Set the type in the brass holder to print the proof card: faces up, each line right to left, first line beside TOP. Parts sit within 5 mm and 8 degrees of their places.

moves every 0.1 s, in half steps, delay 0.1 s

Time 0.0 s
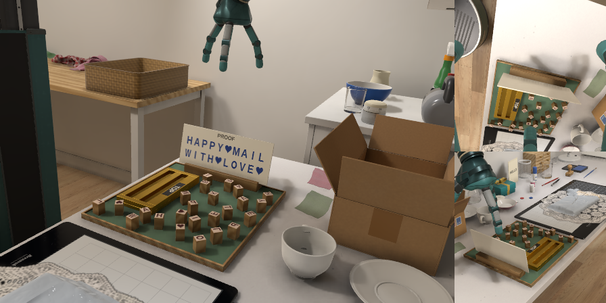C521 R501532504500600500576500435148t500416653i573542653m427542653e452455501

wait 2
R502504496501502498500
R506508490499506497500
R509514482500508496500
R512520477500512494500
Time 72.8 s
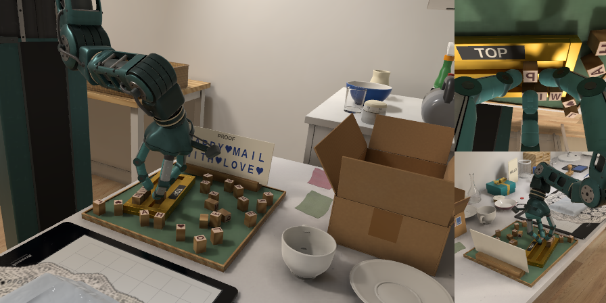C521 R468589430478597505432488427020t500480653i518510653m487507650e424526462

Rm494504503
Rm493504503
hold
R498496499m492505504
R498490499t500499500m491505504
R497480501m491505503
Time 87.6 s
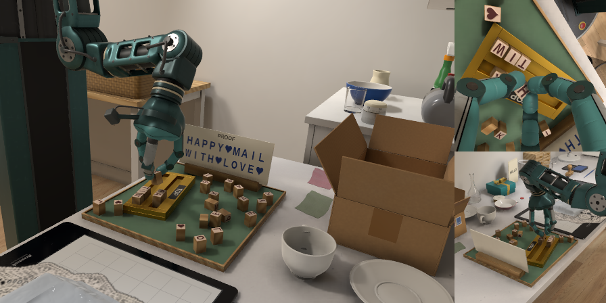C521 R464580437481597514498485599009t500484652i505503648m486508652e413528475

R488510540496460500500
R493510523497478501500
hold
R500502500
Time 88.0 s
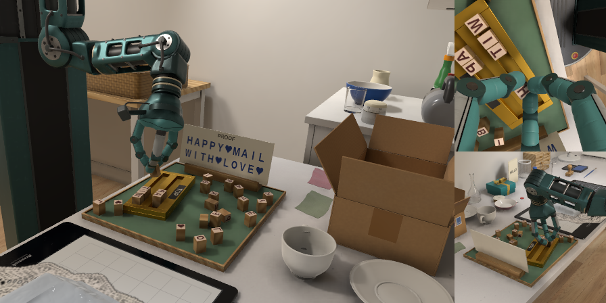C521 R462582444478597504472489595009t500484652i505503648m486508652e407527477

hold
R500500500502500501500
R499510497
R499524493
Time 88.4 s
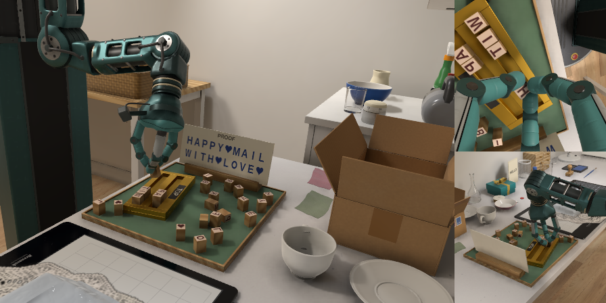C521 R462582444478597505472489595009t500484652i505503648m486508652e407527477

R497528490
R499522493
R496514498
R494506500
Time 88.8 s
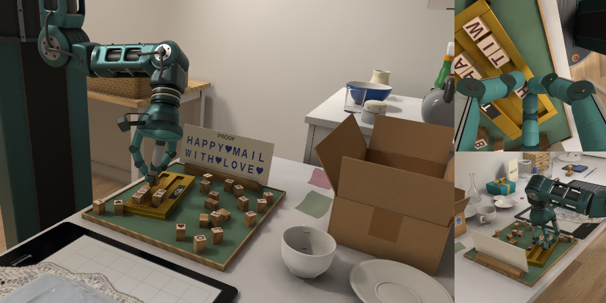C521 R462587443478597506472488595009t500484652i505503648m486508652e407527477

R498502499502500512500
R507500499505500526500
R512502498508500529500
R512506498507500525500
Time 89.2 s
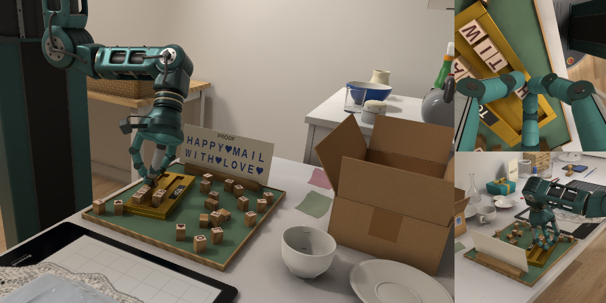C521 R462588443467594508474483595009t500484652i505503648m486508652e415528474

R507508499504500517500
R504508500502500512500
R503506499
hold
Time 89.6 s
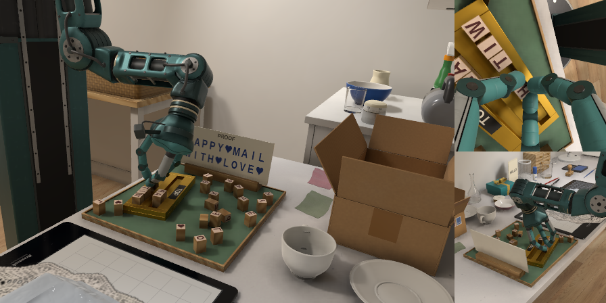C521 R463589442456589510477477594009t500484652i505503648m486508652e422527472

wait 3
Rt500504498m505497497
R500502500t500501500m501499500
Rt500499500i501500500m499500500
Rt500498500i502501500m499501500
